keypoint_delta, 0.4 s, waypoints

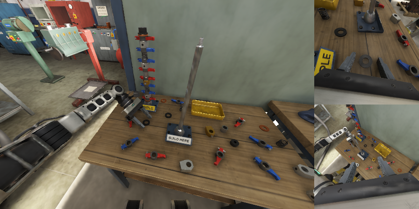R 299 -34 178, -42 76 49, 76 0 65, 64. L -59 433 355, 68 64 -35, -46 0 -89, 63. Base. Head 0 42. Camera 448, 0 66 75, 100 0 0

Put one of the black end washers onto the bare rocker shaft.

R501500499499501501499500501 L500501499529501559471501446 B500500500 E500499
